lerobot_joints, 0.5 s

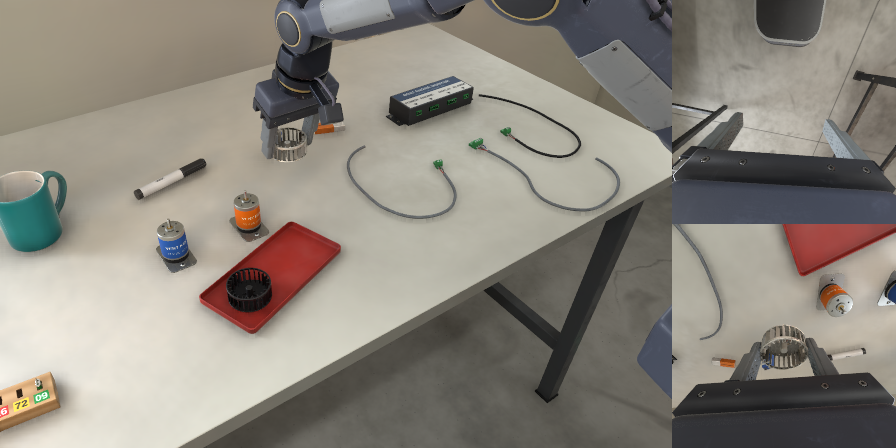R joints 39 39 -53 70 26 47 11, 233 -770 911, -3 -31 -95, 99 -12 1, 59. L joints -35 32 3 74 -17 86 41, 445 -3 1117, 0 0 -100, 0 100 0, 110. Torso joints 508. Camera 690 -163 1389, -52 -56 -65, -74 67 1
{"right_j1.pos": 38.8, "right_j2.pos": 39.4, "right_j3.pos": -53.2, "right_j4.pos": 70.0, "right_j5.pos": 26.4, "right_j6.pos": 46.7, "right_j7.pos": 11.4, "right_grip.pos": 53, "left_j1.pos": -35.1, "left_j2.pos": 32.4, "left_j3.pos": 2.8, "left_j4.pos": 74.5, "left_j5.pos": -17.3, "left_j6.pos": 86.0, "left_j7.pos": 40.8, "left_grip.pos": 100, "t1.pos": 507.8}

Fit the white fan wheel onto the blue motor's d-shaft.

{"right_j1.pos": 38.5, "right_j2.pos": 43.6, "right_j3.pos": -46.2, "right_j4.pos": 54.7, "right_j5.pos": 25.8, "right_j6.pos": 54.0, "right_j7.pos": -2.9, "right_grip.pos": 39, "left_j1.pos": -35.1, "left_j2.pos": 32.4, "left_j3.pos": 2.8, "left_j4.pos": 74.5, "left_j5.pos": -17.3, "left_j6.pos": 86.0, "left_j7.pos": 40.8, "left_grip.pos": 100, "t1.pos": 508.0}
